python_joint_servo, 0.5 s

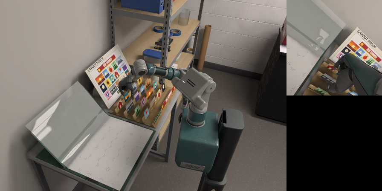R joints 50 76 -27 121 70 -95 45, 457 -329 172, -11 1 -99, 98 -19 -11, 31, tips 15 10 124, 15 68 126, 6 43 74, -10 40 67, -21 39 60. Torso joints 656. Base. Camera 117 784 1084, 16 -77 -62, -97 -23 3
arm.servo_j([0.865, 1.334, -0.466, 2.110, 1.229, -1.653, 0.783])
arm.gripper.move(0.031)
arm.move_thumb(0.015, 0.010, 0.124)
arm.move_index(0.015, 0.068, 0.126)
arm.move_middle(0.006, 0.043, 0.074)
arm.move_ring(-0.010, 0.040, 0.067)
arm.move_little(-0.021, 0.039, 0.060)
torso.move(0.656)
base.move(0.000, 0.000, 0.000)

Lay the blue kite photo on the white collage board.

arm.servo_j([0.618, 1.894, -0.690, 2.386, 1.298, -1.103, 1.037])
arm.gripper.move(0.015)
arm.move_thumb(0.015, 0.021, 0.125)
arm.move_index(0.015, 0.063, 0.126)
arm.move_little(-0.021, 0.039, 0.061)
